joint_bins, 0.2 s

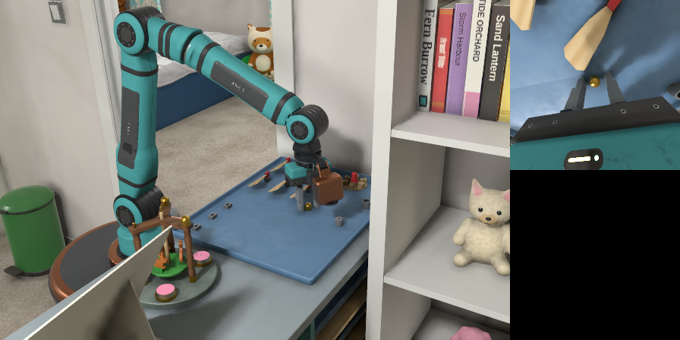R joints 0 6 110 0 64 40, 685 -5 798, 0 0 -100, 65 76 0, 35. Camera 1266 -1148 1494, -49 76 -42, 85 52 -6

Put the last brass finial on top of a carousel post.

128 127 129 127 127 129 22
